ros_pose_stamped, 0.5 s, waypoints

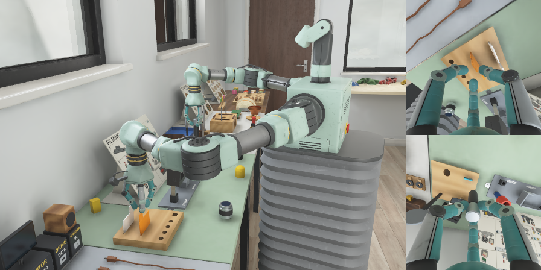R 620 -180 219, 0 0 -100, 1 100 0, 19, tips 0 -19 146, 15 9 146, -14 8 146. L 475 460 123, 0 0 -100, 97 25 0, 24, tips 0 20 146, 17 -10 146, -17 -10 146. Base. Camera -171 1250 670, 44 -84 -30, -89 -46 -2
right_pose: {position: {x: 0.6199, y: -0.1800, z: 0.2194}, orientation: {x: 0.003, y: 1.000, z: -0.001, w: 0.000}}
right_gripper: {position: 0.0192}
right_thumb: {thumb_x: 0.0000, thumb_y: -0.0189, thumb_z: 0.1462}
right_index: {index_x: 0.0155, index_y: 0.0085, index_z: 0.1464}
right_middle: {middle_x: -0.0141, middle_y: 0.0081, middle_z: 0.1461}
left_pose: {position: {x: 0.4747, y: 0.4601, z: 0.1231}, orientation: {x: -0.613, y: -0.790, z: -0.002, w: 0.001}}
left_gripper: {position: 0.0239}
left_thumb: {thumb_x: 0.0000, thumb_y: 0.0201, thumb_z: 0.1464}
left_index: {index_x: 0.0171, index_y: -0.0100, index_z: 0.1462}
left_middle: {middle_x: -0.0173, middle_y: -0.0098, middle_z: 0.1464}
base: {forward: 0.0000, left: 0.0000, turn_left: 0.000}

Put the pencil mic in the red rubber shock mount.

right_pose: {position: {x: 0.6078, y: -0.0667, z: 0.2270}, orientation: {x: 0.001, y: 1.000, z: -0.001, w: -0.001}}
right_gripper: {position: 0.0045}
right_thumb: {thumb_x: 0.0000, thumb_y: -0.0036, thumb_z: 0.1388}
right_index: {index_x: -0.0038, index_y: -0.0041, index_z: 0.1344}
right_middle: {middle_x: 0.0040, middle_y: -0.0028, middle_z: 0.1349}
left_pose: {position: {x: 0.4747, y: 0.4602, z: 0.1229}, orientation: {x: -0.613, y: -0.790, z: -0.002, w: 0.001}}
left_thumb: {thumb_x: 0.0000, thumb_y: 0.0200, thumb_z: 0.1464}
left_index: {index_x: 0.0174, index_y: -0.0105, index_z: 0.1462}
left_middle: {middle_x: -0.0169, middle_y: -0.0102, middle_z: 0.1465}
